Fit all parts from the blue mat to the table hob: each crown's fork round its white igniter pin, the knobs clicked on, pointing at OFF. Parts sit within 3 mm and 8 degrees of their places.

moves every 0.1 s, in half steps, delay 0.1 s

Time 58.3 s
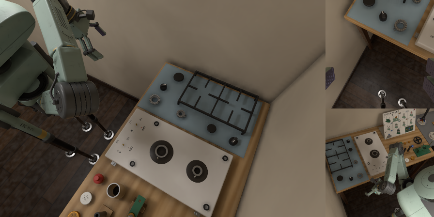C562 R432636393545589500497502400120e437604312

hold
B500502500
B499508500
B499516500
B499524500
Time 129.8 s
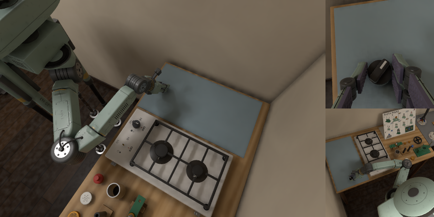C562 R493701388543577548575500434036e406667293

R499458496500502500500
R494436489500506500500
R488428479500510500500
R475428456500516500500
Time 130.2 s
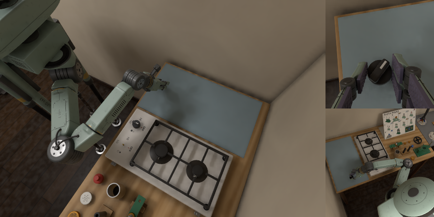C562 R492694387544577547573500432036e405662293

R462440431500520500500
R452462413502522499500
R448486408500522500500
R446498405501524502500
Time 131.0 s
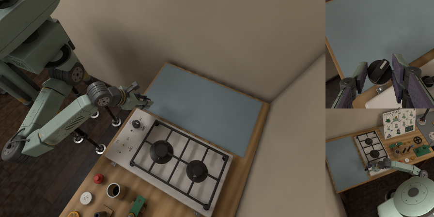C562 R472681351557576531548500412036e363664294

R446502405501524502500
R446500403500524500500
R446502403500522500500
R446502405498522501500
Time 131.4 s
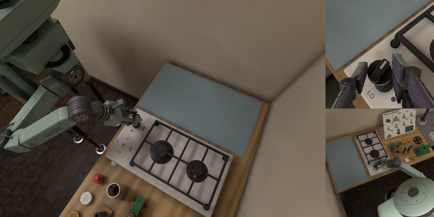C562 R462681334561576522534500406036e343670302

R451504411499522503500
R458506424499518503500
R464512434500514500500
R472518451500510500500
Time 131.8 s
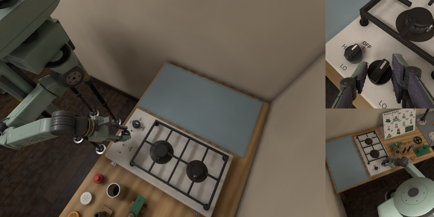C562 R450682313563577512518500402036e331673311

R481522464500508500500
R489520481
R495514493
R499508498
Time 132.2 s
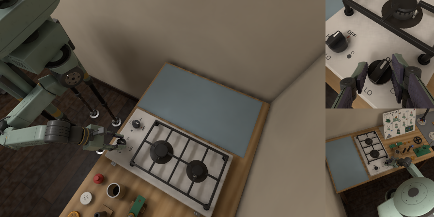C562 R446686307564576509514500401036e327678315

hold
hold
hold
R501506502500502500500
R501514502
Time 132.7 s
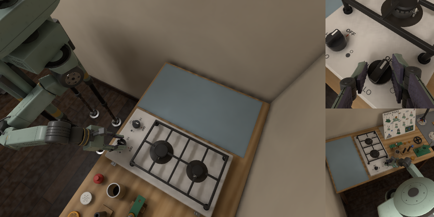C562 R446687307564576509514500401036e327678316

R501518502
R500516500
R500516500
R500514500
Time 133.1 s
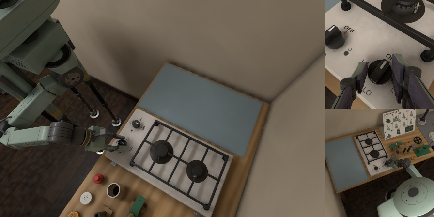C562 R447690307564576508513500401036e326680317

R500510500
hold
hold
R500502500501500502511
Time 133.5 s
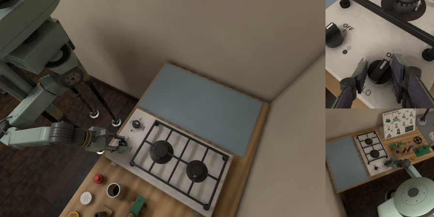C562 R447692307564576508513500401036e326682317

hold
hold
hold
hold
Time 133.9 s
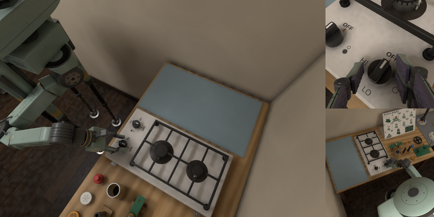C562 R447692307564577508513500401047e326681317

hold
R500492500
R500478500
R500466500
R503462501
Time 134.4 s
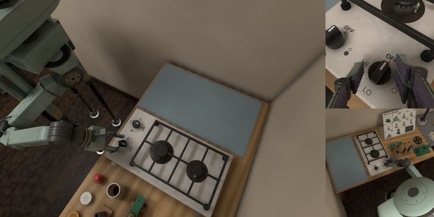C562 R447690307564577508513500401047e326680316

R506468504500500500473
R513482512
R513492512
hold
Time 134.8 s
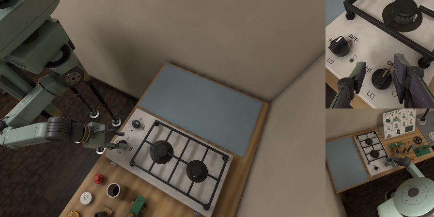C562 R448683309564577508513500401037e328675314

R503500501
R500500500500500500476
hold
hold
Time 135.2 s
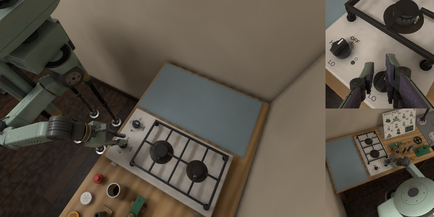C562 R449683309564577508513500401014e329675313

hold
hold
hold
R500502500
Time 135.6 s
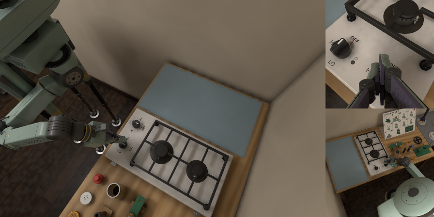C562 R449683309564577508513500401000e329675313

R502506499
R502512499
R503516501
R503516501
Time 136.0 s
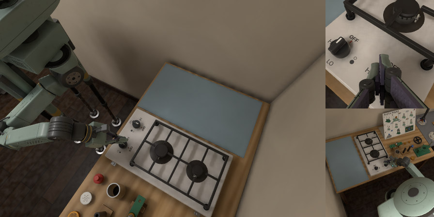C562 R449684309563577508513500401000e329676313

R504520501
R507526502
R509532501
R509536501
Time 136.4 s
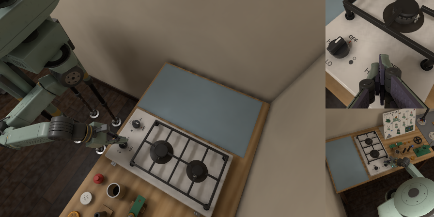C562 R449685309564576507513499401000e328676314

R510536503
hold
hold
R504520501
R500502500503500503540
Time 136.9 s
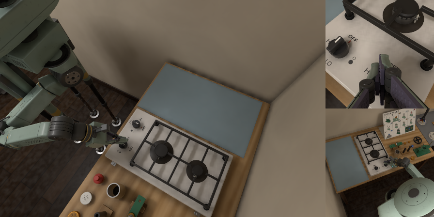C562 R449685309565576507513498401000e328677314

R491476499503500501540
R482448498502500499540
R473428497502500499540
R471428498500500500540
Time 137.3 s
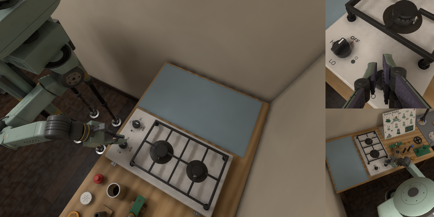C562 R447680309564577508513500401012e328673313

R471436498500500500539
R475446496
R480460497
R486470497
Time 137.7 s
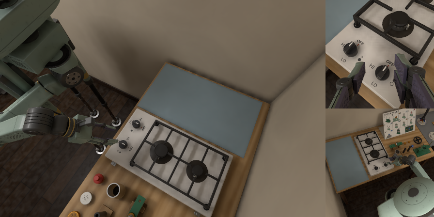C562 R441666308564577508513500401048e326666314

R491484499
hold
hold
hold
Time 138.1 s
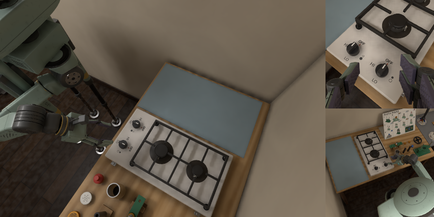C562 R439662308564577508513500401060e325664315

hold
hold
hold
hold
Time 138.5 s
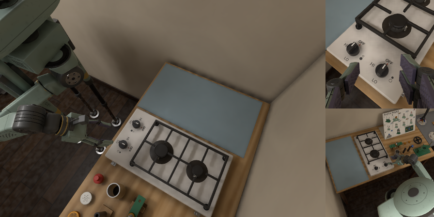C562 R439662308564577508513500401060e325665314

hold
hold
hold
hold
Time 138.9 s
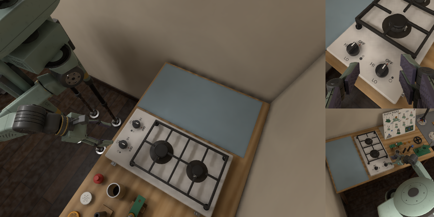C562 R439662308564577508513500401060e325665314

done
